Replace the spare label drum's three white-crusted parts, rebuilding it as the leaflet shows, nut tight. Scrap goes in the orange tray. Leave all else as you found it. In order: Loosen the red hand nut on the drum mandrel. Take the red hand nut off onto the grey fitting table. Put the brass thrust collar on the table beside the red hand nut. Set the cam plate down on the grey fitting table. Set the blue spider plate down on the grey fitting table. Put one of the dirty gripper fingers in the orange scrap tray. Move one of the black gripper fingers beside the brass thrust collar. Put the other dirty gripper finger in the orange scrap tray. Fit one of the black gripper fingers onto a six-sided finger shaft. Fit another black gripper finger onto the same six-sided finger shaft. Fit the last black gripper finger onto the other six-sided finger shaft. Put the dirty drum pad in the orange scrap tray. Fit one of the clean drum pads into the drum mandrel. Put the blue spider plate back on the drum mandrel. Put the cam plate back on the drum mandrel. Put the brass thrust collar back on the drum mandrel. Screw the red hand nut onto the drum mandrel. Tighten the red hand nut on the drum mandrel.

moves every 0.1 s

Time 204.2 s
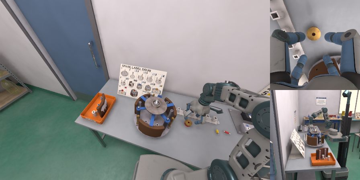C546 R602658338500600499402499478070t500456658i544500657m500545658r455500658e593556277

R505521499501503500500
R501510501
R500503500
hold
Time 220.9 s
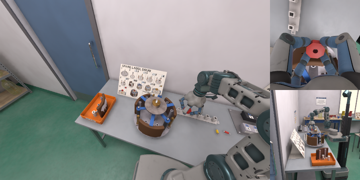C546 R586637340500600501423501436038t500472656i529500657m500530657r472500657e587552270

R460462506499481500500
R458465506499481500500
R457468506500481501500
R456471506500481501500
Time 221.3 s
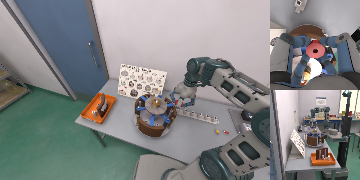C546 R567620342500600501447501415038t500472656i529500657m500530657r472500657e584551271

R457473506499481500500
R458477506499481500500
R459481506500482500500
R461485505500482500500
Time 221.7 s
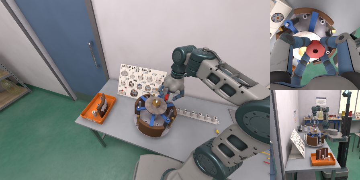C546 R551612345500600500469500405038t500472656i529500657m500530657r472500657e578551278

R463489505499482500500e488504519
R470495505500483500500e491505517
R478500503500485500500e493504513
R486504502500489500500e495503509
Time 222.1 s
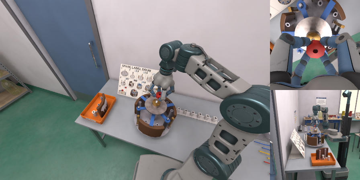C546 R536609347500600500497500400038t500472656i529500657m500530657r472500657e573553286

R492508501501494500500e500505505
R496513501t500519491m500469483
R500516499e500514501
R500512499500500501500e501510499
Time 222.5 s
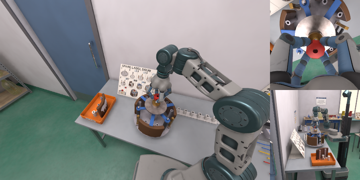C546 R535613347501600500500500400038t500472656i529500657m500530657r472500657e572558288

Re500502498
hold
R500501500
hold
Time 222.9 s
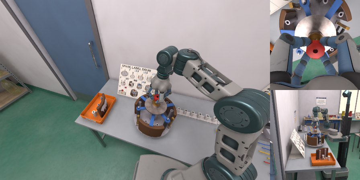C546 R535614347500600500500500400038t500472656i529500657m500530657r472500657e573557287

hold
hold
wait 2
R500499499
hold
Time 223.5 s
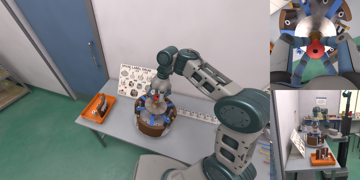C546 R535614347500600500500500400038t500472656i529500657m500530657r472500657e573557287

hold
hold
R501501500
R501503500
R501504500
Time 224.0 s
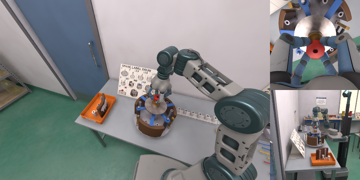C546 R535615347500600500500500400038t500472656i529500657m500530657r472500657e573557287

R500505500
R500505500
R500505500
R500505500
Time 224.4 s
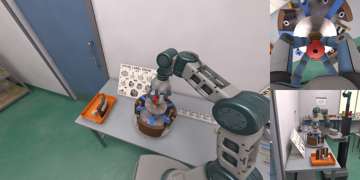C546 R535617347500600500500500400038t500472656i529500657m500530657r472500657e573560287

R500505500
R500504500
R500505500
R501505500
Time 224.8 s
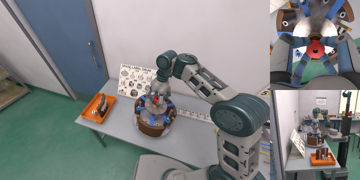C546 R535619347500600500500500400038t500472656i529500657m500530657r472500657e572562287

R501505500
R500503500
R500500500
hold
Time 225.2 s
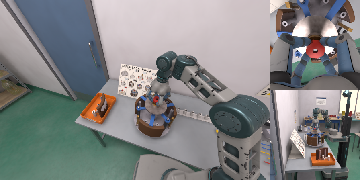C546 R535620347500600500500500400038t500472657i529500657m500529657r472500657e572563286

hold
hold
hold
hold
R500500500500522500500
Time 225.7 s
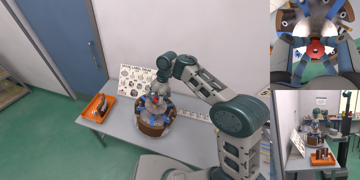C546 R535620347500600500500500400038t500472657i529500657m500529657r472500657e572562286

R500500499500544500500
R500500499500552499500t500519492i469500483m501469483
R500500499500552499500e498495497
R500500499500553500500e501491500
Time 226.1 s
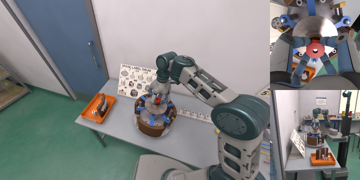C546 R535620347500600500435500424038t500472657i529500657m500529657r472500657e571561285

R500500499500553500500
R499500499500553500500
R499500499499553500500
R499500500499552500500
